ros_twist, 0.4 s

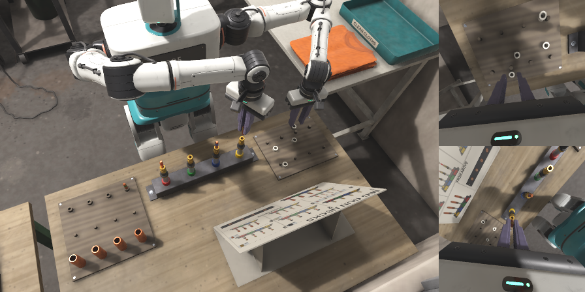R 358 148 196, 0 0 -100, -87 -50 0, 9. L 308 402 45, 0 0 -100, -8 -100 0, 30. Base. Camera 831 -149 991, -47 22 -85, 37 93 3

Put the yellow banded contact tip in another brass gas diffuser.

right_twist: {linear: {x: 0.001, y: -0.002, z: -0.051}, angular: {x: 0.00, y: 0.00, z: 0.00}}
right_gripper: {position: 0.000}
left_twist: {linear: {x: 0.000, y: 0.000, z: 0.000}, angular: {x: 0.00, y: 0.00, z: 0.00}}
left_gripper: {position: 0.030}
cmd_vel: {linear: {x: 0.000, y: 0.000}, angular: {z: 0.000}}
